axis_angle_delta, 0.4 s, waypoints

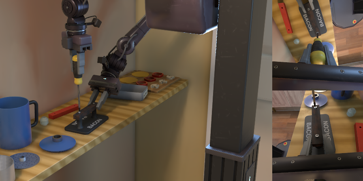R 431 -59 903, -9 83 -56, 99 11 0, 25. L 418 49 1069, 0 0 -100, -95 32 0, 28. Base. Camera -477 1168 1500, 48 -81 -33, -86 -52 1

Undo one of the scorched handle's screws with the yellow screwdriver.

right position: 0.1 0.0 0.1; rotation: -0.73 -0.57 -0.38 0.6; gripper: 0.0
left position: 0.2 0.1 -0.6; rotation: 0.00 0.00 -1.00 33.1; gripper: 0.0
base: 0.0 0.0 0.0
